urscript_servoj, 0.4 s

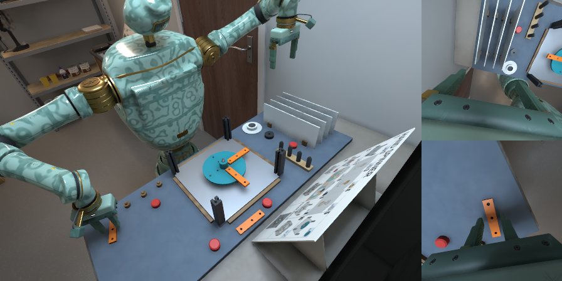R joints 94 88 -99 121 -126 91 27, 376 -421 848, 0 0 -100, -34 -94 0, 36. L joints 169 74 -132 114 164 -134 86, 384 393 1109, 0 0 -100, 0 -100 0, 110. Torso joints 258. Base. Camera 893 -313 1452, -65 40 -65, 62 78 -13
servoj([1.6469, 1.5360, -1.7279, 2.1098, -2.1919, 1.5948, 0.4666]) # right
rq_move(171) # right
servoj([2.9504, 1.2882, -2.3117, 1.9839, 2.8592, -2.3310, 1.5005]) # left
rq_move(0) # left
set_torso([0.258])
set_base([0.000, 0.000, 0.0000])

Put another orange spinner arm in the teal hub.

servoj([1.6132, 1.5229, -1.7455, 2.0943, -2.1957, 1.5380, 0.4944]) # right
